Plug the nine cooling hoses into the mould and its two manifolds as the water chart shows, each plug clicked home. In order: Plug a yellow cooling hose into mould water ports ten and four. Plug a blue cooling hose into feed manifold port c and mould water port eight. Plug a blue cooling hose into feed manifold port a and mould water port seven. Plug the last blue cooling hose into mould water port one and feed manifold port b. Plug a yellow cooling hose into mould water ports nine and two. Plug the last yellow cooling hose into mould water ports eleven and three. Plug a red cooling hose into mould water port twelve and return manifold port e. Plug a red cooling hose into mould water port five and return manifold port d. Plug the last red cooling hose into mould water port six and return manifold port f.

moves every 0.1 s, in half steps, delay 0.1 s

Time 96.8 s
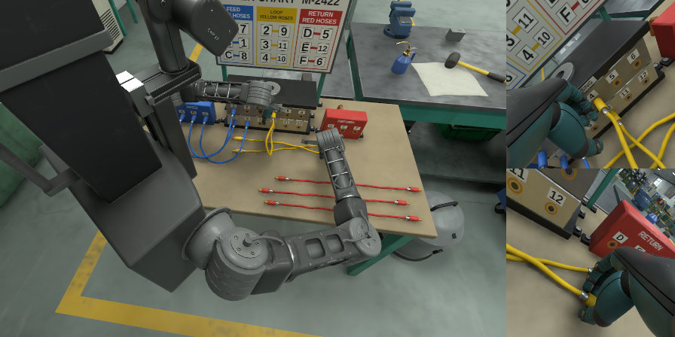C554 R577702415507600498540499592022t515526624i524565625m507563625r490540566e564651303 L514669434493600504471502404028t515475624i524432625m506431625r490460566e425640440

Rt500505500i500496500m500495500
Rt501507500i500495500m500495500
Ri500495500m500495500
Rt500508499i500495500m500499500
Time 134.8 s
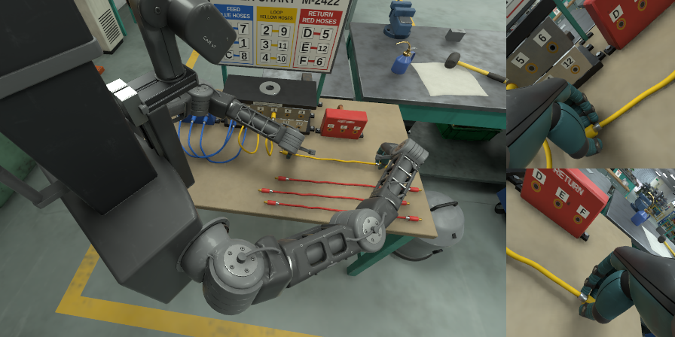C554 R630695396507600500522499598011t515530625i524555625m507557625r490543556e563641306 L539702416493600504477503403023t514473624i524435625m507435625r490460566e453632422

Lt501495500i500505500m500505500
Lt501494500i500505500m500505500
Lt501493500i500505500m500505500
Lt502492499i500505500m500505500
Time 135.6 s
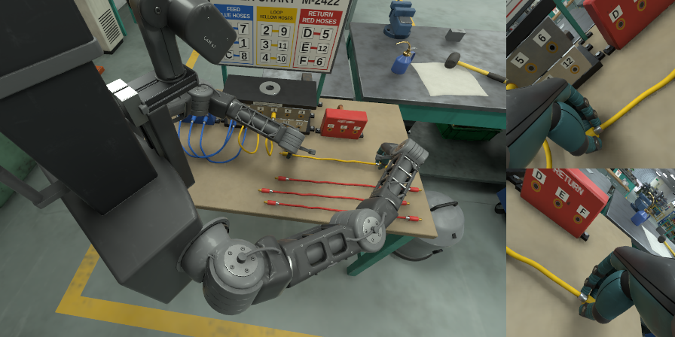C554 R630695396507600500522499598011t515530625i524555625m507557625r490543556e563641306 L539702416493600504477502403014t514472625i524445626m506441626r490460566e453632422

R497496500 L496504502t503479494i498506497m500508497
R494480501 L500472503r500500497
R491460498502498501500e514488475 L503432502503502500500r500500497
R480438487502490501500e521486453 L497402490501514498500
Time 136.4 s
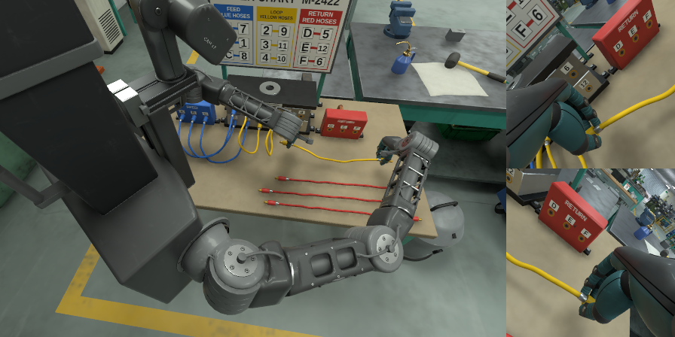C554 R623680390508600502508498600011t515530625i524555625m507557625r490543556e568638292 L536680412495600506460503408011t514469625i524444626m506442626r490459560e447622428

R432454438500456503500e508496430 L458454453499554502500
R431470439500456503500 L462472451499554502500r500499498
R429490438499456502500 L463488449499554502500
R426500438499456502500 L465498448499554502500e459492517
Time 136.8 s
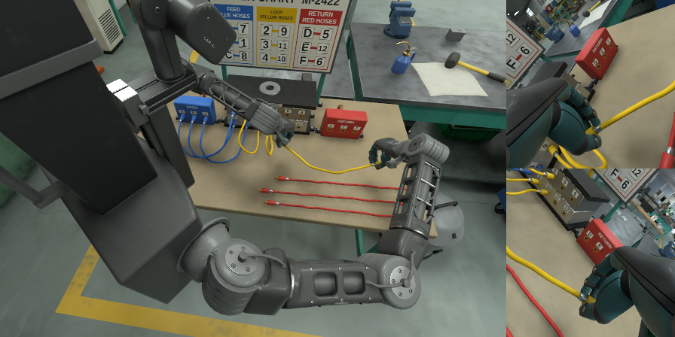C554 R608670377507600504477498597011t515530625i524555625m507557625r490543556e570638277 L527670401497600507428503430011t514469625i524444625m506442626r490458558e436616435

R424502441500456503500 L466500446498554499500r500499499e461494515
R423500443500458503500 L470500447498552499500e465500513
R426500445499460502500 L472500448497550500500e471500508
R437500454499464502500 L477500454499544502500
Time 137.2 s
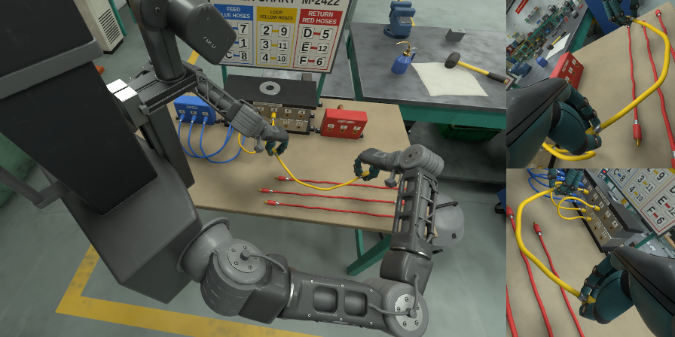C554 R592670365505600505448498585011t515530625i524555625m507557625r490543556e569639264 L520670390500600508407503463011t514469625i524444625m506442626r490457556e428615438

R450502467500472503500 L484500465500534500500
R471500482500484503500 L492500481500518500500
hold
hold
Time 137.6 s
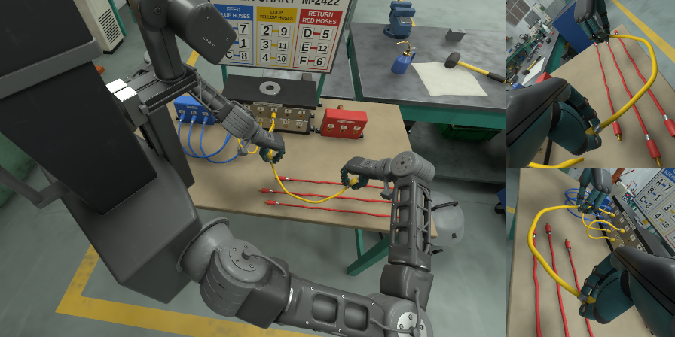C554 R581670357504600506432498574011t515530625i524555625m507557625r490543556e568638258 L517670383501600508401502487011t514469625i524444626m506442626r490457556e425615439

hold
B501500501
B505504511
B514510528
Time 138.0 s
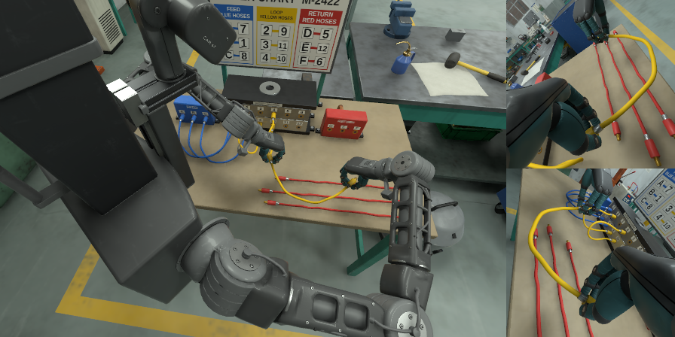C554 R581670357503600506432498573011t515530625i524555625m507557625r490543556e568638258 L516670383501600507401502487011t514469625i524444626m506442626r490457556e425615439

R498500506500500500500 L499498507500500500500 B523516546
B530520557
B532519561
B530516556
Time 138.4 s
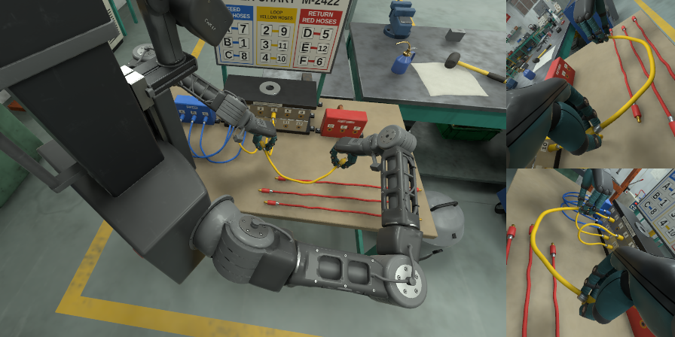C554 R576670384502600506424498565011t515530625i524555625m507557625r490543556e575638284 L509670401500600507403502476011t514469625i524444626m506442626r490457556e411615446

B523511543
Rt502516496m498490495 B513506524
hold
hold
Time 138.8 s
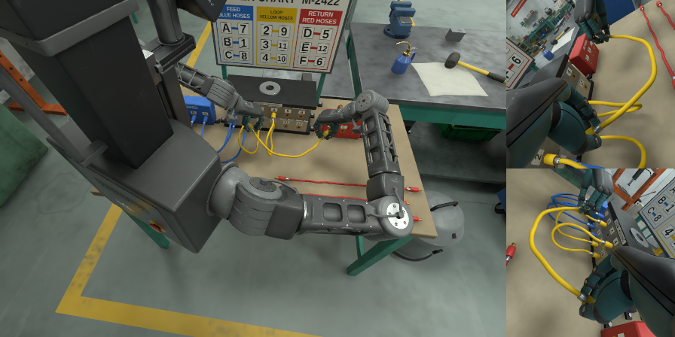C554 R569670413502600506416498554011t515530625i524555625m507557625r490543556e580638313 L500670422499600507407502464011t514469625i524444626m506442626r490457556e397615453

hold
Rt501518494i498493497m500493497
hold
hold
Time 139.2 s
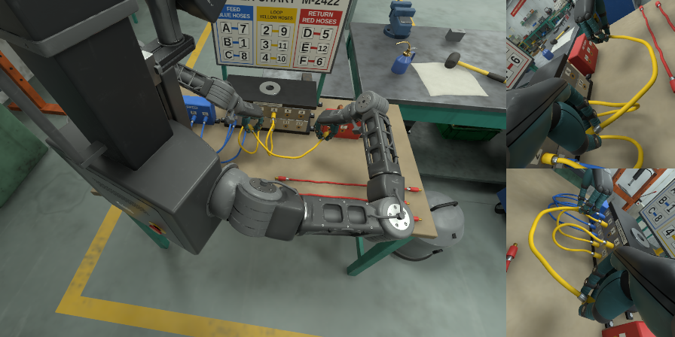C554 R569670411502600506416498554011t515530625i524555625m505557625r490543556e580638312 L500670420499600507407502464011t514469625i524444626m506442626r490457556e397615452

hold
hold
hold
R476494524500486500500 L493492523500516500500
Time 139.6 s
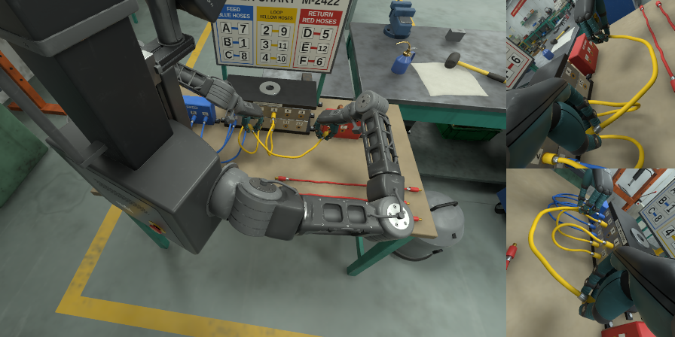C554 R569670411502600506416498554011t515530625i524556625m506557625r490543556e580638312 L500670420499600507407502464011t514469625i524444626m506442626r490457556e397615452

R450490550500472500500 L485486545500534500500
R426492571500462500500 L476486570500546500500
R421494575500460500500 L476492573500552500500
R431496565500464500500 L483500562499546498500
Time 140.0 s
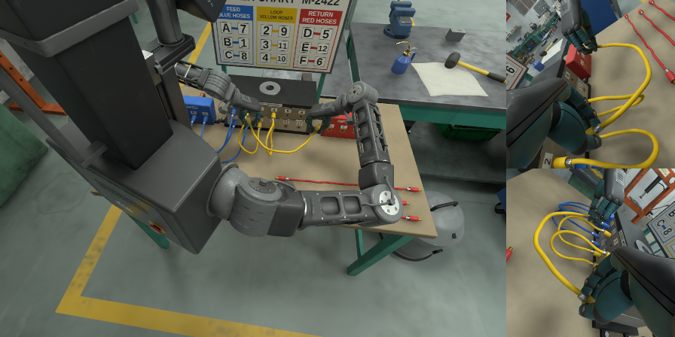C554 R560669420500600506408498539011t515530625i524556625m506557625r490543556e578641325 L497668428500600507401501484011t514469625i524444626m506442626r490457556e387614452

R447498549500472500500 L489506547499536498500
R468500528500484500500 L493506526500520500500
L497502510500508500500
hold
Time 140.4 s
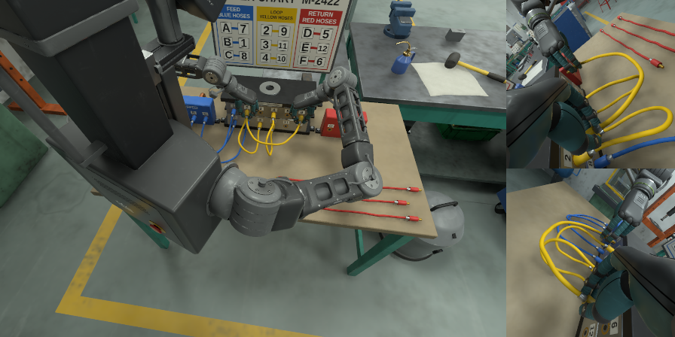C554 R548668431499600506402498520011t515530625i524556625m506557625r490543556e573642342 L494669438502600506400502510011t514469625i524444626m506442626r490457556e380615451

hold
hold
hold
R487532506502496503500 L523502497502506496500e522496503
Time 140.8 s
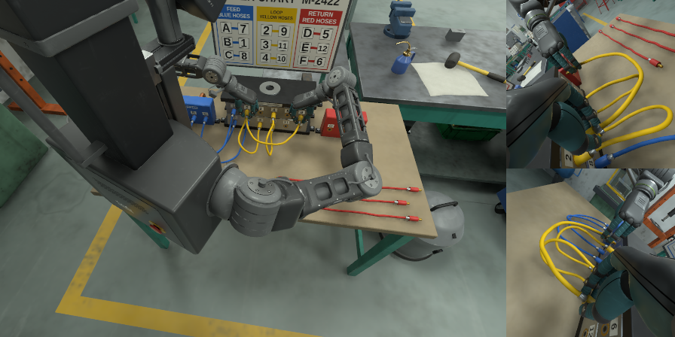C554 R548668431499600506402498520011t515530625i524556625m506557625r490543556e572642342 L494669439502600506401502510011t514469625i524444626m506442626r490457556e380615451

R471566512505492509500 L546506494505512491500
R458590518506490511500e481538508 L556518497507514489500
R455592518507488512500 L550530502505512491500
R461580515506490511500 L534536504503508495500
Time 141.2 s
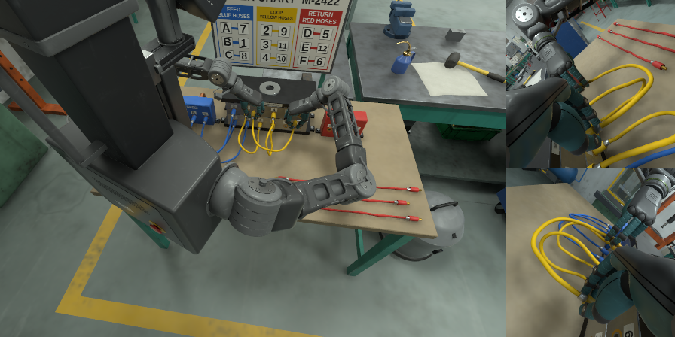C554 R543680433494599509401492515011t515530625i524556625m506557625r490543556e570647342 L502671438508599508402506517011t514469625i524444626m506442626r490457556e386616452

R471560512505492509500 L517532505
R486532511 L505520506
R497510510 L502508509
R502498509 L501502512
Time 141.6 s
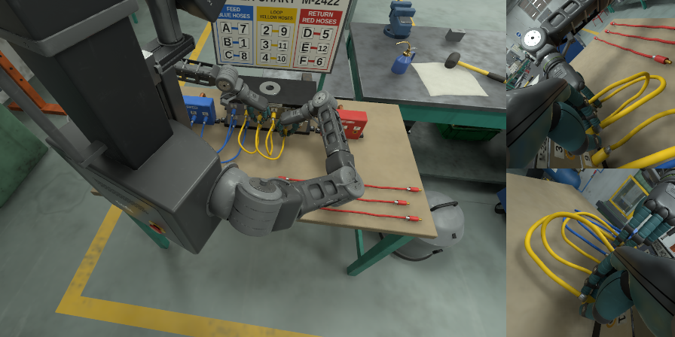C554 R536693436487599511401486509011t515530625i524556625m506557625r490543556e565653345 L507677439510599510403508521011t514469625i524444626m506442626r490457556e390620452

R502498509 L501500512
R500500510 L500500510
R501500512 L500498510
R503498513 L501498512502500499500
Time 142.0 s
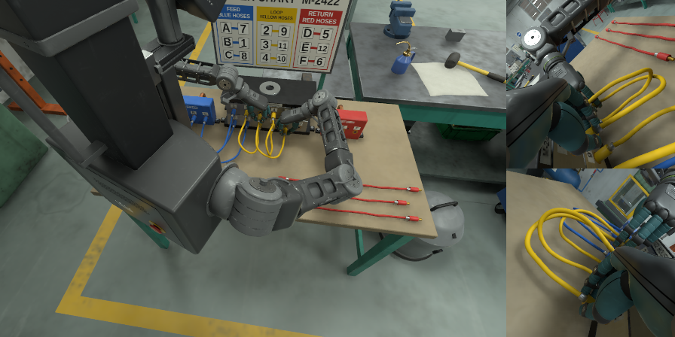C554 R537693438487599511401486509011t515530625i524556625m506557625r490543556e565653347 L507677441510599509403508521011t514469625i524444626m506442626r490457556e390620452

R503498513 L501498514
R503498513506502498500 L501500514506500498500
R504496515512502499500 L502498516512498499500
R504496512514502499500 L501496514514498499500
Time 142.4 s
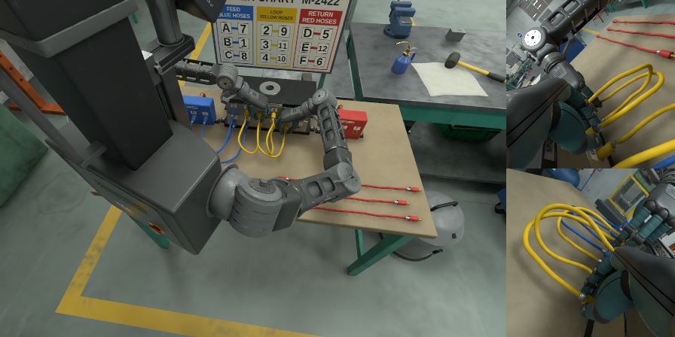C554 R537693440487598513401486509011t516531625i524556625m506558625r490543556e564653348 L507677443511599511403509521011t515469625i524444626m506442626r490457556e390621452

R504496512514502499500 L500496513514498499500
R506494513513502497500 L500496516514498499500
R504494515513502497500 L501496517513498497500e500492500
R503494513 Le500492500
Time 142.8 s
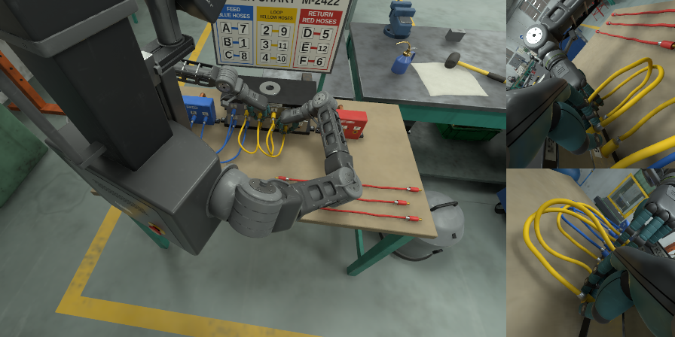C554 R537693441489597521401487509011t516531625i524556625m506558626r490543556e565654345 L507677444512597520403507521011t516468625i524443626m506441626r490457556e390620452

hold
Rt498516495i498491497m500491496
R504494512
Rt498521493i497489496m500489495 L500494513504500499500t501479493i497511496m499512494
R505494509504500499500t501534485i496482492m499482490r500499501 L500494510t503465484i496518492m499519490r500501501
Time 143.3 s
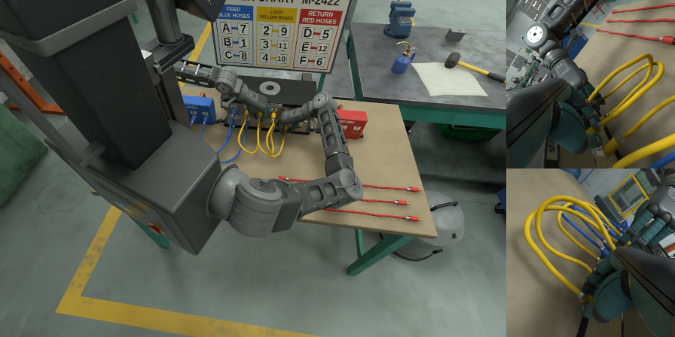C554 R537693441489597524401487509011t517531625i524557625m506558626r490543556e565654344 L507677444512597523403508521011t516468625i524443626m506441626r490457556e390619452

R503496508507500499500t504546475i494476488m498476486 L499496508506502501500t505454474i494524488m498525485r500500501
R505496509t504546474i494475488m498476485
R505496509504498499500t505547473i493477489m499477486r500500499 L499496511t505454473r500499499
R506494518r500501499 L498494520503500498500t505453472i493524488
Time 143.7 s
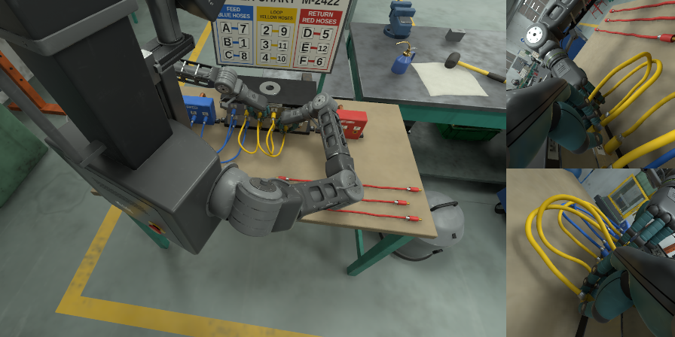C554 R537693441489596526401487508009t517532624i525556625m506557625r490542557e565655343 L507677444513596525403507522009t517467624i526444625m508441626r490457557e389619452

R509492524504498499500i494475488 L499494528504502499500m497526485
R510490525 L499494528
hold
hold
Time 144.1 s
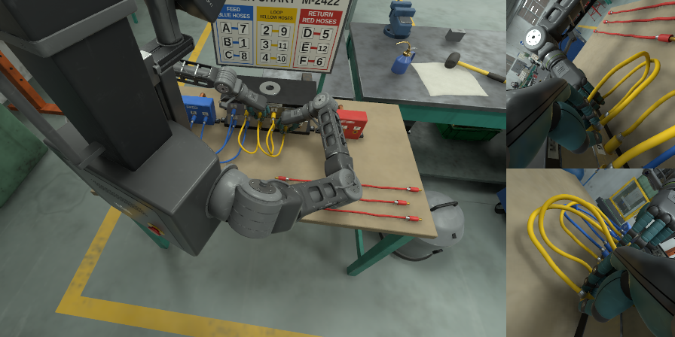C554 R538693441489596526401487505009t519534624i526558626m507558626r490543556e565654345 L507677445513596525403507524009t517466624i524443626m507441627r490457556e389619452

R508492519
L500494528
R509490524504502499500 L499494531504498499500
R511488527506500498500 L499492534507498499500
R512488531509502498500 L499492541509498498500
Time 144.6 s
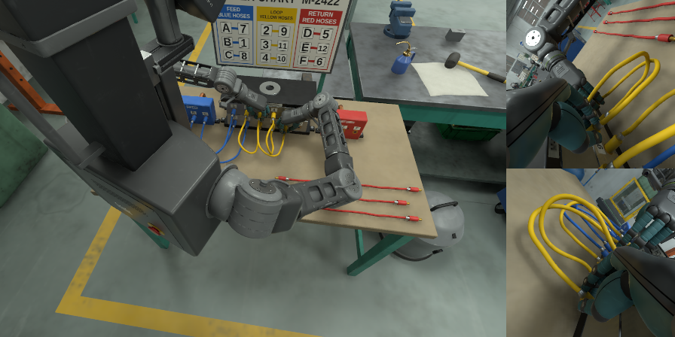C554 R538693442489596527401487505009t519534624i526558626m507559626r490543556e565654345 L507677445514596525403508525009t517465624i524442626m507440627r490457556e389619452

R513488536512504499500 L499492547510496500500
R514486537512504499500 L498492550510496500500
R515486539 L498490552510496500500
hold
